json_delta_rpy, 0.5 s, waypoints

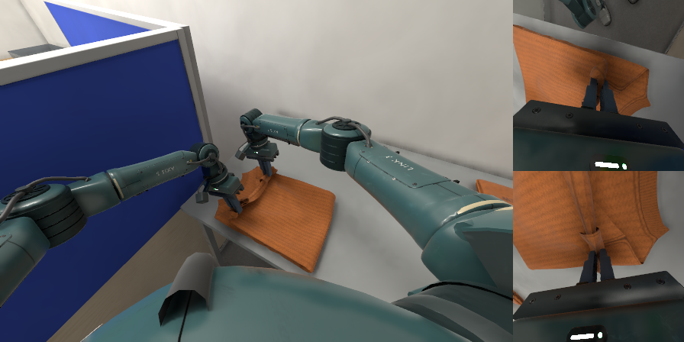R 567 -187 52, -21 -21 -95, 69 66 -30, 8. L 442 -45 50, -29 -28 -91, 65 64 -41, 8. Base. Head -15 46. Camera 107 -21 563, 67 -18 -72, -26 -97 0

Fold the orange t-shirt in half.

{"right": {"position": {"x": 3.0, "y": 3.8, "z": -6.7}, "rotation": {"roll": 0.4, "pitch": -0.2, "yaw": 0.0}, "grip": 0.05}, "left": {"position": {"x": 3.2, "y": 4.3, "z": -7.0}, "rotation": {"roll": -1.3, "pitch": 0.8, "yaw": 0.0}, "grip": 0.06}, "base": {"forward": -0.1, "left": 0.0, "turn_left": 0.0}}
